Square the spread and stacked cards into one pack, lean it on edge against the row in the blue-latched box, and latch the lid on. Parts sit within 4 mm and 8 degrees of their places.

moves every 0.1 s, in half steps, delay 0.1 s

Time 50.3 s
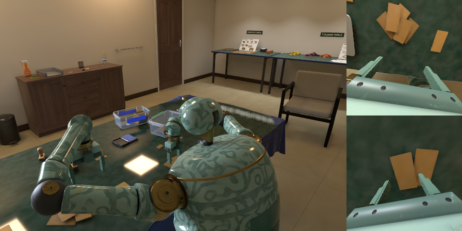C522 R500688548499600500561501579075e572630559 L415644450500600500574500567110e418609381

R522532486503500497500
R525540483504500495500
R522538484
R514528490503498499500
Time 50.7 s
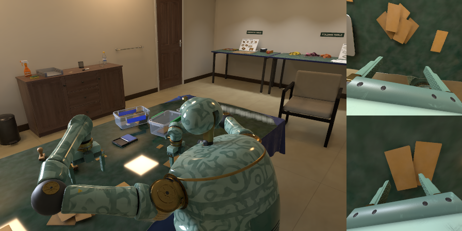C522 R504695545502600502561497579075e573633560 L415644450500600500574500567110e418609381

R506518496
hold
hold
hold
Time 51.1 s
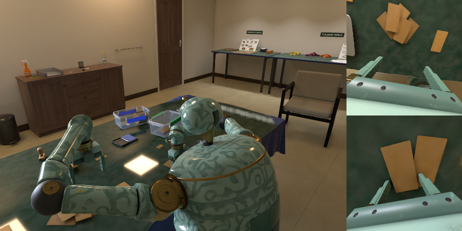C522 R505698545502600503561497579075e574635560 L415644450500600500574500567110e418609381

R501500498500500500483
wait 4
R500498500500500500495
hold
hold
hold
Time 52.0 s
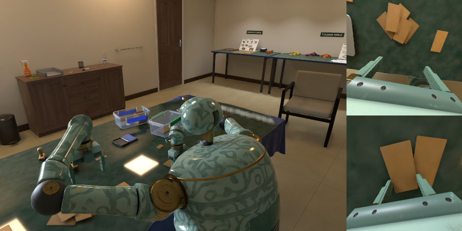C522 R505698545502600502561497579063e573635559 L415644450500600500574500567110e418609381

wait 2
R503482499
R496468494
R466474469500502500500
R433490441499504502500
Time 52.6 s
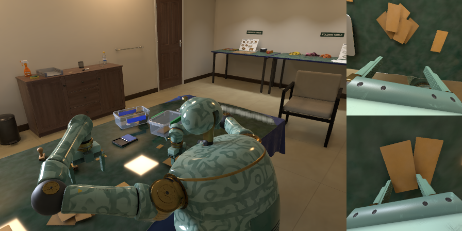C522 R502694542502600502561497579063e571633559 L415644450500600500574500567110e418609381

R417498427499506502500
R416498425501506503500
R418496426501504504500
R416496425499504504500
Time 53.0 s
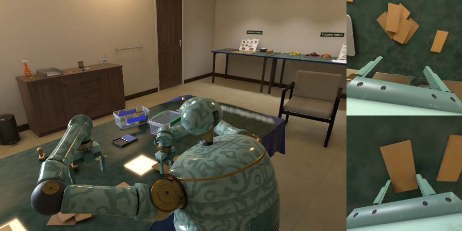C522 R487694529502600503564497577063e555634555 L415644450500600500574500567110e418609381

R415498427499504504500
R415498427501506504500
R417496427
R416496425499504502500e418510430
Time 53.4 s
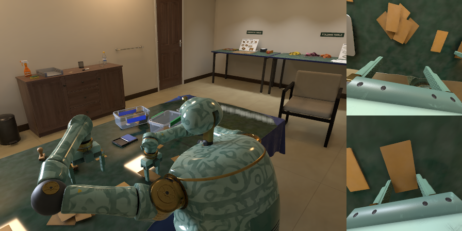C522 R469693513500600502566498575063e536635546 L415644450500600500574500567110e418609381

R415498427499506504500
R416500425
R423502434501504504500
R431508441501504504500
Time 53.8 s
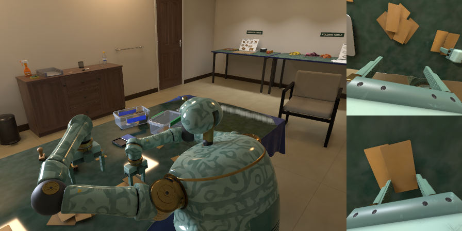C522 R451693497500600501569499573063e519636529 L415644450500600500574500567110e418609381

R459520465
R485526489
R497518501
R501506503
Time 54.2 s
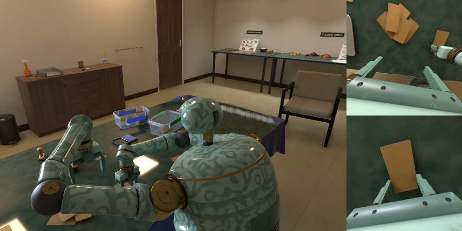C522 R444697491499600501570500572063e512638518 L415644450500600500574500567110e418609381

hold
hold
R502500501500500500512
hold
hold
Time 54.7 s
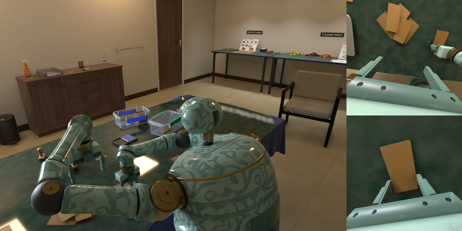C522 R444698491498600501570500572075e512639518 L415644450500600500574500567110e418609381

R501498498
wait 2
R500496500
R500482500
R506470506
R533474532500502500500
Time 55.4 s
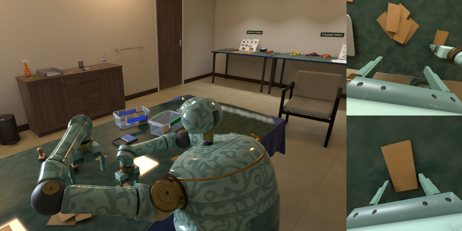C522 R444697491498600501570500572075e512638518 L415644450500600500574500567110e418609381

R561486563500506500500
R578492581498508499500
R582494583499506497500
R581494580499506497500e577504577
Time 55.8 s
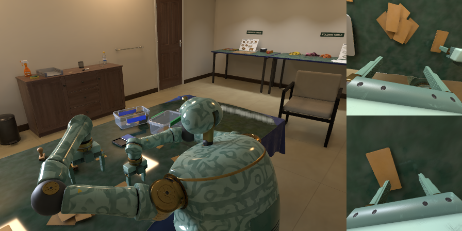C522 R454693502498600501572501569075e521636532 L415644450500600500574500567110e418609381

R581494580499506497500
R582496583499508497500
R580494582499508497500
R581494580501506498500
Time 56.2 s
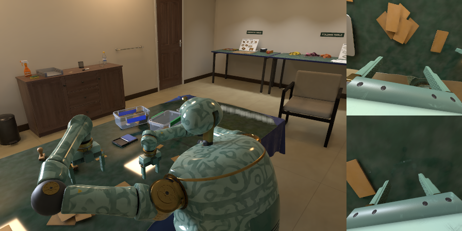C522 R471692519498600500575501566075e538636547 L415644450500600500574500567110e418610381

R581494580501506498500
R581494580499506497500
R581494580499506497500
R580494582499506497500
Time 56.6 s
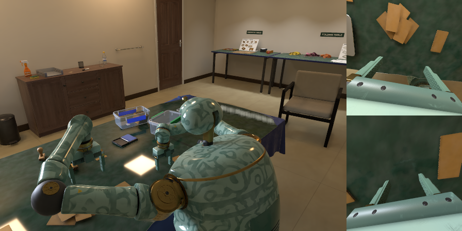C522 R487690536499600500578501562075e557635556 L415644450500600500574500567110e418610381

R579494579501508498500
R579494579501508498500
R576494576501506498500
R547496548
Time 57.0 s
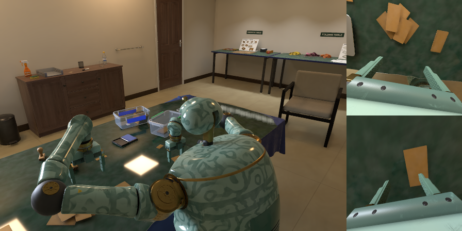C522 R506689556499600500582501558075e580632560 L415644450500600500574500567110e418610381

R518498517
hold
hold
hold
